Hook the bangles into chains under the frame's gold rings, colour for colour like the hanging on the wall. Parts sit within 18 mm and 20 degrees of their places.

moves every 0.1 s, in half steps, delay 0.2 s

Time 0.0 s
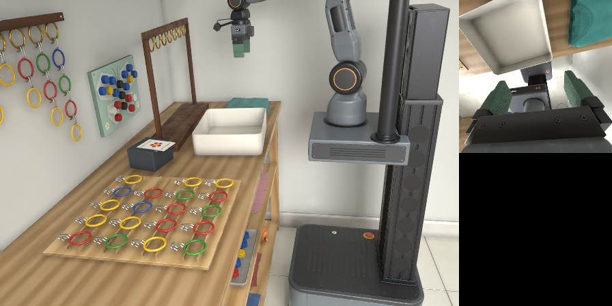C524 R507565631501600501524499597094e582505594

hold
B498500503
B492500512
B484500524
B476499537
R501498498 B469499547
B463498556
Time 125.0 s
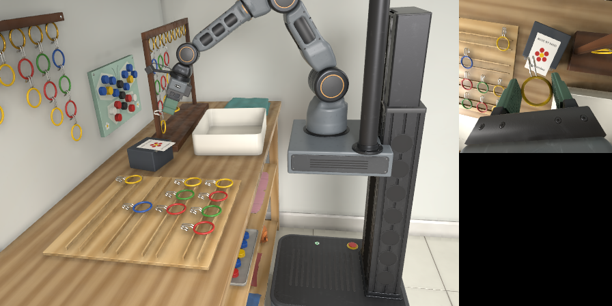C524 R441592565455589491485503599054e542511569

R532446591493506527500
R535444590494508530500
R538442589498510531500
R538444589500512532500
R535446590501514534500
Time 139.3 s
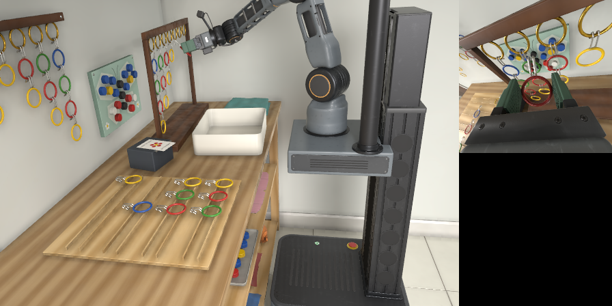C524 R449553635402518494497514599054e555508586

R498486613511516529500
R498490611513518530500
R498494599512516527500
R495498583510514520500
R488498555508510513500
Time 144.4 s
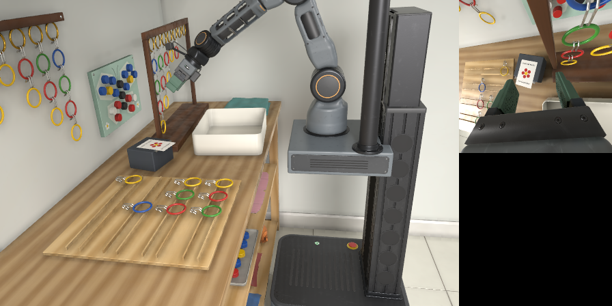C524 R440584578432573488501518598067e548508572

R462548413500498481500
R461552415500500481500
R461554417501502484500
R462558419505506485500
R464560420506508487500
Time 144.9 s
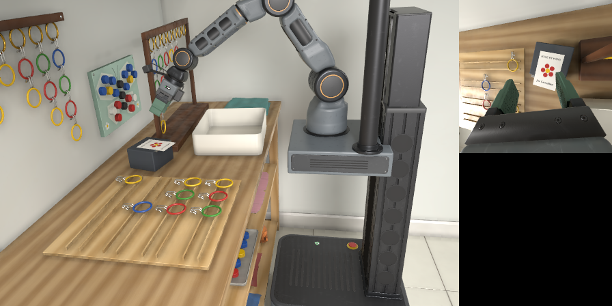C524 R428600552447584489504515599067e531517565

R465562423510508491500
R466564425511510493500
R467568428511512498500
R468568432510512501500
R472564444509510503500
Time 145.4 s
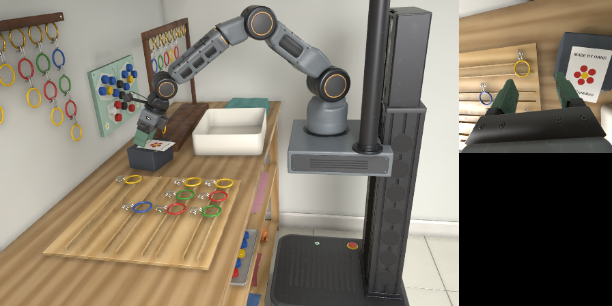C524 R419616534453588502514505599067e516533552

R478558459508508503500
R482544477503504503500
R487530489501502503500
R494514498
hold
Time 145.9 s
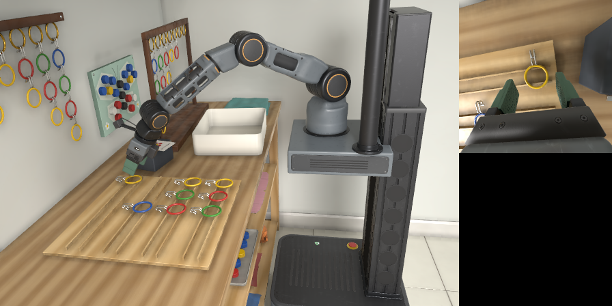C524 R413629524451587510520500598067e509548544

hold
hold
hold
R493512502
R486526504
R484534505
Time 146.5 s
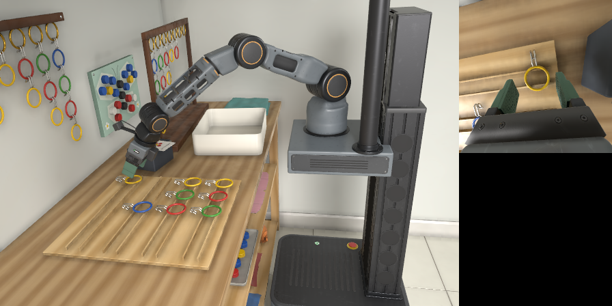C524 R413630524451587510520500598067e508549544

R484528503500500500495
R489522502
R493516502
R496508501
R497502501500500500495
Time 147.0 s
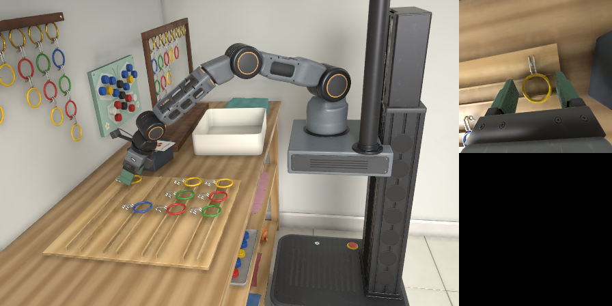C524 R409638525451587510520500598067e505556544

hold
R500500500499500502495
hold
R500500500500500500495
hold
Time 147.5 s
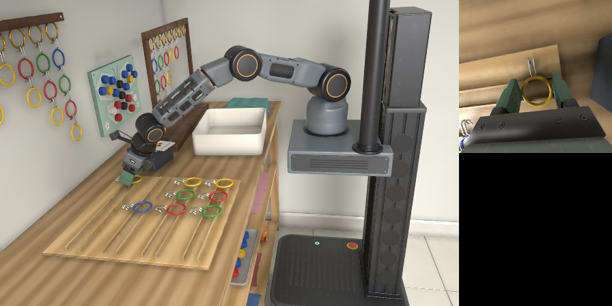C524 R409638525451586510520500598055e505557544

hold
R500478500
R501452503
R506426513498496499500
R513414525494494498500
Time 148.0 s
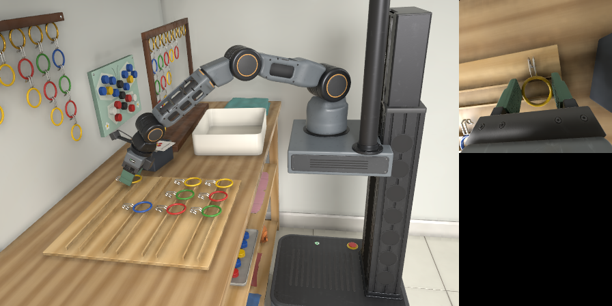C524 R409635525451586510520500598054e506554545

R521410539490492499500
R529414550489488501500
R536420561489488502500
R541428567489488502500
R541436571490490505500
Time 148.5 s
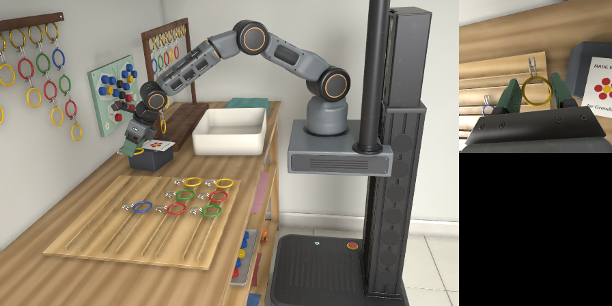C524 R414612534450587500512507599054e516532554

R545442574491492508500
R545446579490492509500
R546448581492492512500
R548452582496496513500
R551454581497498514500
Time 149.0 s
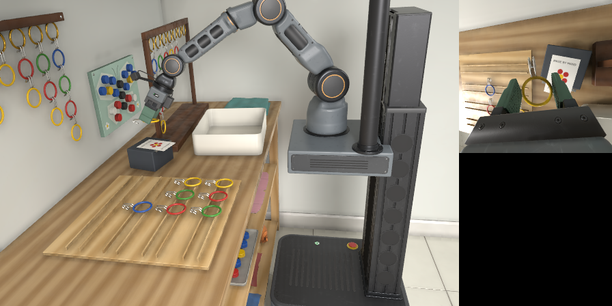C524 R426595555445582486502518598054e532516567

R551456581499500515500
R550456582501502517500
R551460585502504518500
R553466586505504516500
R552472589504506518500
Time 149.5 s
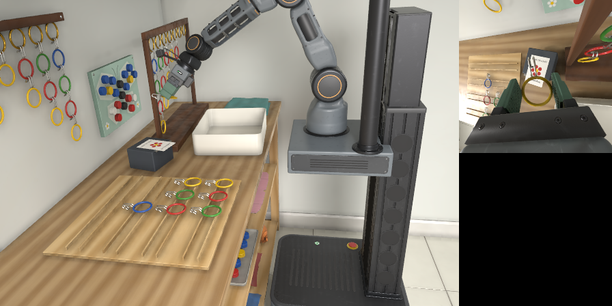C524 R442582579432571484498520598054e550508573

R547476592504506520500
R535480596503506522500
R521482600502504526500
R505484605500504532500
R491484607501504534500
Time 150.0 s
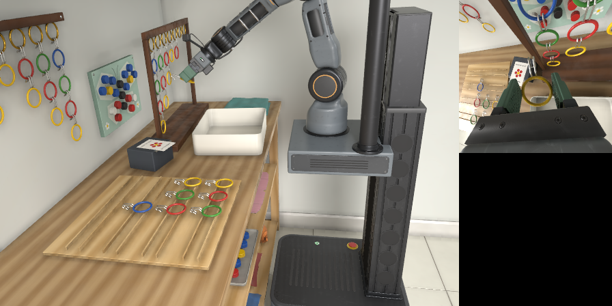C524 R453575605418555489499518598054e559505576

R485484607503506535500
R484482604505506535500
R486484603507508536500
R488488604507510536500
R493490603509512535500
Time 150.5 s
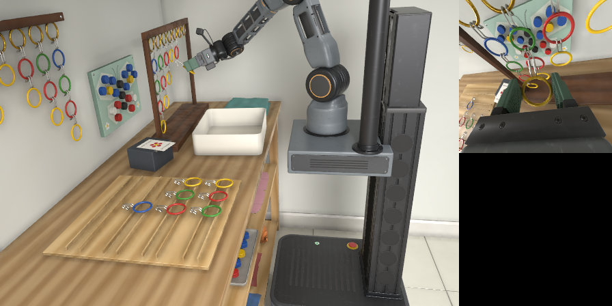C524 R450570631404529494498515599054e551511590

R497492602512514534500
R500496599512514532500
R499500597513516530500
R496502585513514525500
R493504570510512520500
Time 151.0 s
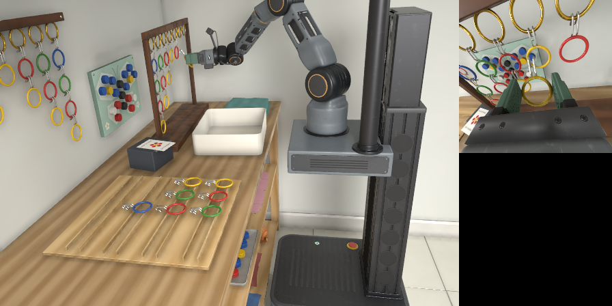C524 R449568662400494508508504600054e543521606

R488502547506510513500
R483502524504506508500
R487500508
hold
hold
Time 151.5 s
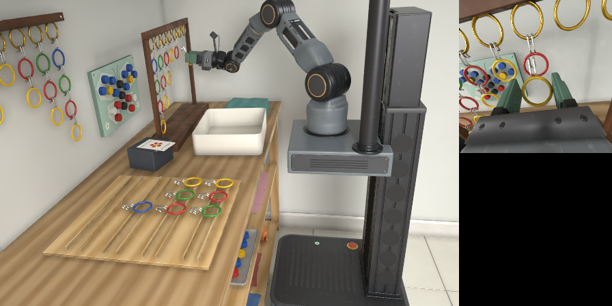C524 R446569674403482514514500599054e539529613

hold
hold
R491510501
R482520502
R475528504
R475528504
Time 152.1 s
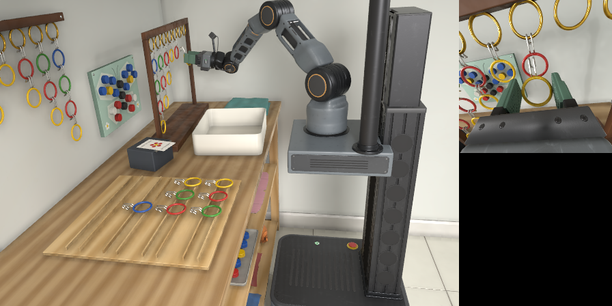C524 R444571674403482514514500599054e537531614

R480524504
R487520502
R496518501
R500520500500500500513
R502514501
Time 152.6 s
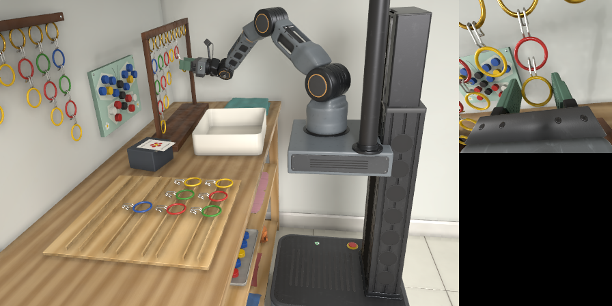C524 R440577675403482514514500599054e534536616

R503508499
hold
R500502500
hold
hold
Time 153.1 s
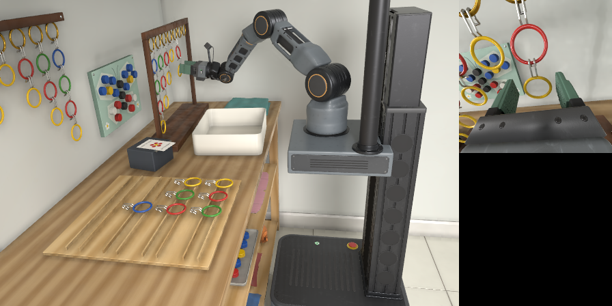C524 R440580675403482514514500599067e533537617

hold
hold
hold
R523500495
R547498491499500497500
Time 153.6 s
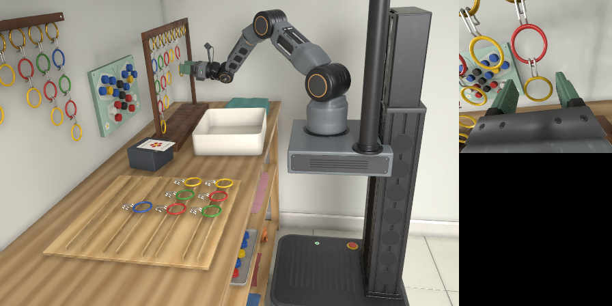C524 R440580675403482514514500599067e533537617

R572494476498498493500
R584492459494496485500
R582492439491494478500
R573492421491492471500
R559494408488490468500
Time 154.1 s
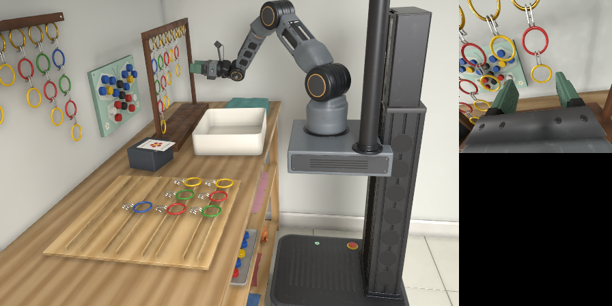C524 R456579668401490513513502599067e544524610

R549496400486488468500
R540496395486488466500
R530494392488490466500
R523494389488490466500
R518494390489490465500
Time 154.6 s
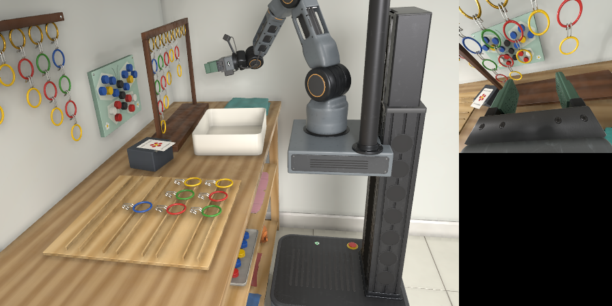C524 R471577642402521504506511599067e559508589

R516496389491492465500
R514498389493494466500
R510504389494494468500
R506508390495492471500
R501514391494492473500
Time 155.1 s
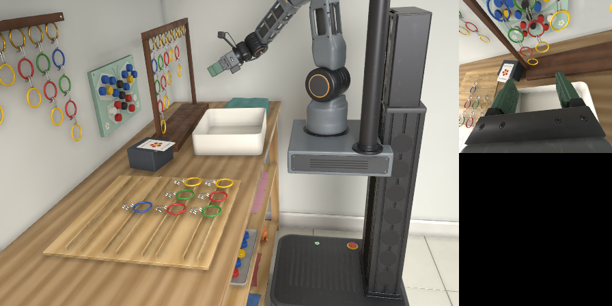C524 R475577612414551494504518598067e574503569

R499518390494492475500
R501522391496490475500
R503522391497488478500
R505524392497488478500
R507526393498490480500
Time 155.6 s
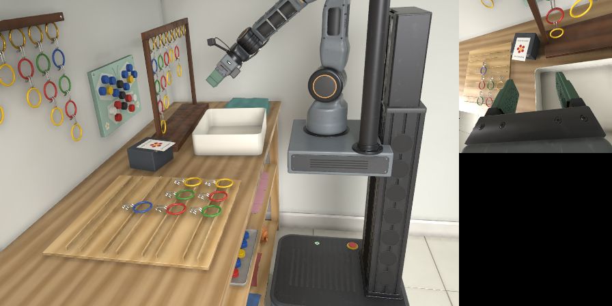C524 R476582582430570486502521598067e581503566

R505528392498490480500
R505528392498490480500
R499530392497492478500
R496532393498494476500
R494534394501496477500
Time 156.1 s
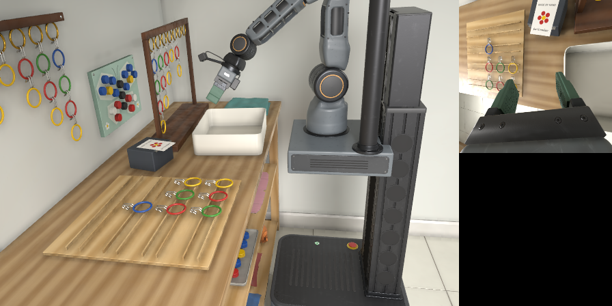C524 R478589553446582480498522598067e575503568

R494536394503498478500
R494538394505500480500
R495540397508502484500
R496540399513506487500
R498542400514508490500
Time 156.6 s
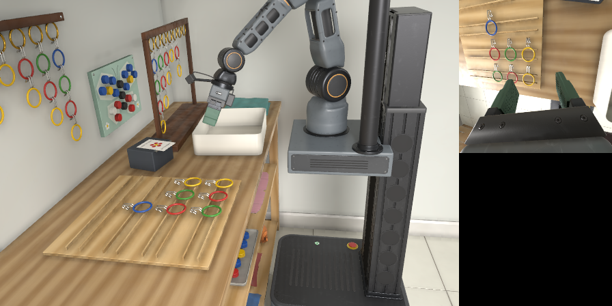C524 R476599524464592483501518598067e557506559

R502546401514508496500
R503546404515510501500
R505546405513510506500
R506548407511510510500
R510550408508510513500
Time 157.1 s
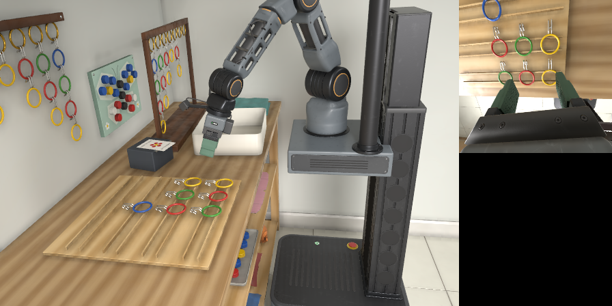C524 R476611498467594500510504599067e544515540

R511550411507510517500
R509550425503508516500
R505546441502506513500
R501538465501504511500
R498528482
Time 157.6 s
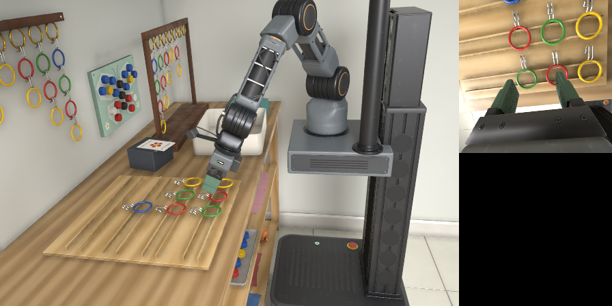C524 R479626473453588510519499598067e541529521

R497514495
hold
R500500500
R500500500
hold
